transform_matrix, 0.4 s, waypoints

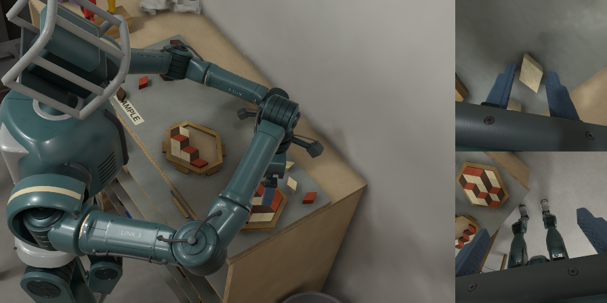R 476 -69 396, 0 0 -100, 0 -100 0, 110. L 522 304 39, -1 0 -100, 42 91 0, 39. Base. Camera 319 -927 1527, 5 63 -77, 100 3 8
right matrix: 1.000 -0.001 0.000 0.476 -0.001 -1.000 0.000 -0.069 0.000 0.000 -1.000 0.396; gripper: 0.110
left matrix: -0.908 0.420 -0.007 0.522 0.420 0.908 0.001 0.304 0.007 -0.002 -1.000 0.039; gripper: 0.039
base: 0.000 0.000 0.000

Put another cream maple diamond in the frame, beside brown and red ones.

left matrix: -0.909 0.418 -0.006 0.522 0.418 0.909 0.001 0.304 0.005 -0.002 -1.000 0.037; gripper: 0.021
